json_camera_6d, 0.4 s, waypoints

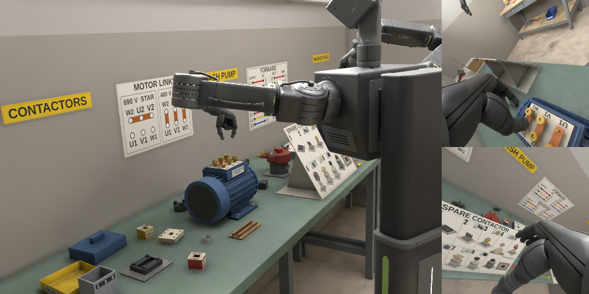R 477 -255 1639, 7 97 23, -50 -17 85, 81, tips 13 -10 103, 18 89 104, 3 90 105, -11 90 102, -24 88 86. L 23 -39 1524, 7 97 24, -88 17 -44, 16, tips 13 -20 104, 13 -59 106, 5 -37 61, -8 -34 55, -18 -33 49. Base. Camera 599, -7 -97 -23
{"right": {"position": [0.477, -0.255, 1.639], "rotation": [-0.862, 0.174, -0.476, -0.502, -0.168, 0.848], "gripper": 0.081, "thumb": [0.013, -0.010, 0.103], "index": [0.018, 0.089, 0.104], "middle": [0.003, 0.090, 0.105], "ring": [-0.011, 0.090, 0.102], "little": [-0.024, 0.088, 0.086]}, "left": {"position": [0.023, -0.039, 1.524], "rotation": [0.471, 0.176, -0.865, -0.879, 0.173, -0.443], "gripper": 0.016, "thumb": [0.013, -0.020, 0.104], "index": [0.013, -0.059, 0.106], "middle": [0.005, -0.037, 0.061], "ring": [-0.008, -0.034, 0.055], "little": [-0.018, -0.033, 0.049]}, "base": [0.000, 0.000, 0.000]}

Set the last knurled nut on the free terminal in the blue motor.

{"right": {"position": [0.475, -0.255, 1.637], "rotation": [-0.862, 0.175, -0.475, -0.502, -0.169, 0.848], "gripper": 0.081, "thumb": [0.013, -0.010, 0.103], "index": [0.018, 0.089, 0.104], "middle": [0.003, 0.090, 0.105], "ring": [-0.011, 0.090, 0.102], "little": [-0.024, 0.088, 0.086]}, "left": {"position": [0.022, -0.038, 1.523], "rotation": [0.469, 0.176, -0.865, -0.880, 0.173, -0.442], "gripper": 0.016, "thumb": [0.013, -0.020, 0.104], "index": [0.013, -0.059, 0.106], "middle": [0.005, -0.037, 0.062], "ring": [-0.008, -0.034, 0.055], "little": [-0.018, -0.033, 0.049]}, "base": [0.004, -0.007, 0.000]}
